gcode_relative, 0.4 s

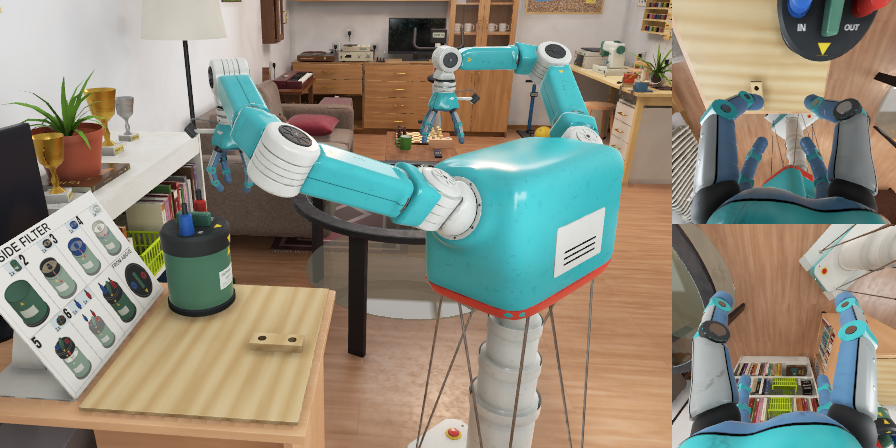R 427 -208 320, 0 0 -100, 0 100 0, 126, tips 0 -73 123, 72 0 123, 0 72 123, -72 0 123. L 382 496 335, 0 0 -100, 100 -2 0, 62, tips 0 38 123, 37 0 123, 0 -37 123, -37 0 123. Base. Camera -588 1041 685, 71 -59 -38, -64 -77 0

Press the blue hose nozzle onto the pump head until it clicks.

M2
